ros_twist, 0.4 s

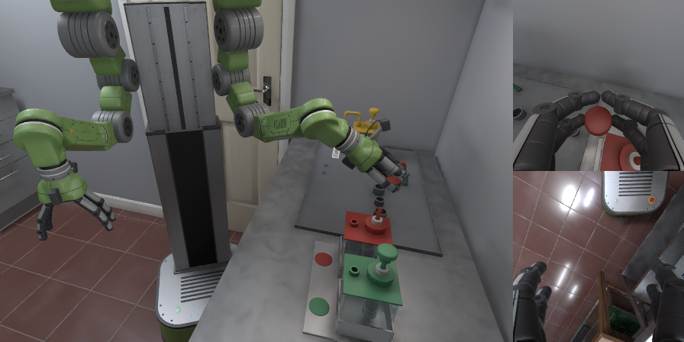R 374 -267 956, 0 0 -100, 0 100 0, 126, tips 18 -74 147, 18 74 147, -18 74 147, -18 -74 147. L 485 511 1056, 23 79 -57, 96 -28 0, 1, tips 18 11 143, 18 -7 141, -18 -24 146, -18 24 146. Base. Camera 1026 46 1454, -84 18 -52, 21 98 -1

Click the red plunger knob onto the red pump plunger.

right_twist: {linear: {x: 0.001, y: -0.001, z: 0.000}, angular: {x: 0.00, y: 0.00, z: 0.00}}
right_gripper: {position: 0.126}
right_thumb: {thumb_x: 0.000, thumb_y: 0.000, thumb_z: 0.000}
right_index: {index_x: 0.000, index_y: 0.000, index_z: 0.000}
right_middle: {middle_x: 0.000, middle_y: 0.000, middle_z: 0.000}
right_ring: {ring_x: 0.000, ring_y: 0.000, ring_z: 0.000}
left_twist: {linear: {x: 0.125, y: -0.082, z: 0.000}, angular: {x: 0.00, y: 0.01, z: -0.30}}
left_gripper: {position: 0.001}
left_thumb: {thumb_x: 0.000, thumb_y: 0.000, thumb_z: 0.000}
left_index: {index_x: 0.000, index_y: 0.000, index_z: 0.000}
left_middle: {middle_x: 0.000, middle_y: 0.000, middle_z: 0.000}
left_ring: {ring_x: 0.000, ring_y: 0.000, ring_z: 0.000}
cmd_vel: {linear: {x: 0.000, y: 0.000}, angular: {z: 0.000}}
